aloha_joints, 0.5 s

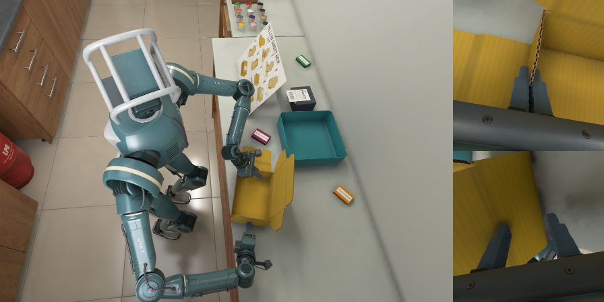R joints 45 59 -56 86 127 -70 4, 460 -220 55, -2 84 -53, 2 -53 -84, 48. L joints 71 24 -98 114 25 -88 98, 470 44 33, 67 2 -74, 4 -100 1, 2. Torso joints 349. Base. Camera 366 -499 1142, -5 49 -87, 98 20 6
[1.240, 0.424, -1.703, 1.995, 0.445, -1.534, 1.714, 0.02, 0.793, 1.029, -0.972, 1.497, 2.219, -1.214, 0.076, 0.43, 0.349, 0.000, 0.000, 0.000]

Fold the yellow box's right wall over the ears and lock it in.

[1.242, 0.417, -1.706, 1.989, 0.447, -1.544, 1.711, 0.00, 0.851, 1.047, -0.981, 1.578, 2.157, -1.205, 0.192, 0.47, 0.349, 0.000, 0.000, 0.000]
